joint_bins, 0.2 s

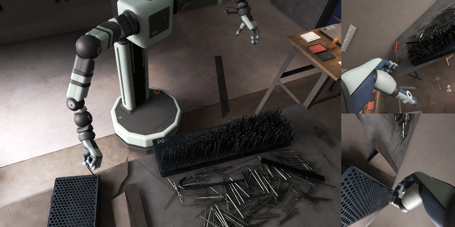R joints 131 52 -44 85 -37 24 -92, 418 -693 188, 21 -74 -64, 96 29 -2, 0, tips 15 32 91, 16 45 92, 6 37 57, -8 35 51. L joints 152 41 47 113 60 -8 -23, 504 220 409, 0 0 -100, -100 0 0, 81, tips 13 10 103, 18 -89 104, 3 -89 105, -11 -90 102. Torso joints 622. Base. Camera 987 -880 1161, -42 49 -76, 73 68 4

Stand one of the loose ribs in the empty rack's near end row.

126 129 130 128 128 128 128 0 128 128 128 128 128 128 128 128 128 128 128 128 128 128 128 128 128 128 128 255 128 128 128 128 128 128 128 128 128 128 128 128 128 128 128 128
